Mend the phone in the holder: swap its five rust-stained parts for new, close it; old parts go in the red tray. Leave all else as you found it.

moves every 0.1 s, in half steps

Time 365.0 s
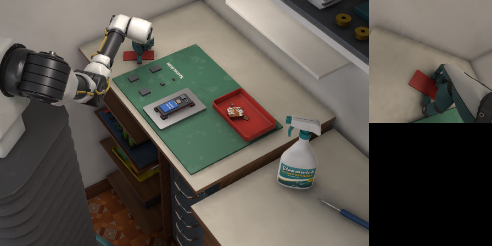C547 R452821633500600500495500600032t515514609i515580610m506544574r490540566l479539559e423770537

hold
hold
Rt500501499i500500499
Rt500503499i501497499m500500499r500500499l500500499
Rm500500497r500500497l500500498
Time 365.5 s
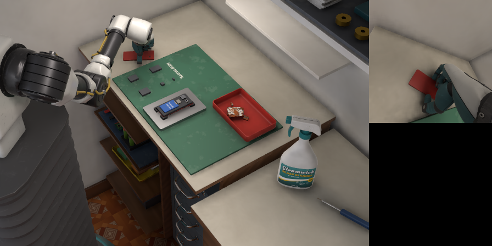C547 R452821633500600500495500600026t516518607i516576607m506544573r490540565l479539559e423770537

Rt500504499i500495499l500500497
R496492499t500504499m500500497r500500497
R496488499i500496499m500500498r500501498l500501498
R498482498t500505499i501495499m500500498
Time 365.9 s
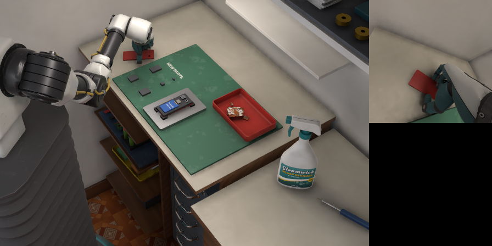C547 R452820633500600500495500600026t516518607i516576607m506544570r490541562l478540556e423770537

R498478498i501494499m500500498r500501498l500501499
R498472500
R498476500t501507499i501493498m500500498r500501498l501500498
hold
